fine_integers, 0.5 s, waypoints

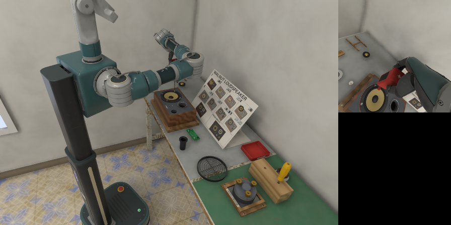R 605 73 293, 0 0 -100, 98 -21 0, 36, tips 18 19 124, 24 70 125, 6 70 125, -10 42 56, -22 42 51. Base. Camera -298 -782 898, 56 55 -62, 72 -69 3
60473,7344,29292,24384,19779,55,3594,1796,1922,12426,2397,7022,12524,646,7010,12495,-996,4249,5617,-2177,4156,5121,0,0,0

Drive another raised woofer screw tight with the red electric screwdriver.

60406,7290,28686,24427,19819,40,2155,2075,5125,11517,2181,5575,12218,610,5557,11929,-1044,4200,5663,-2117,4080,5188,-28,-43,-5
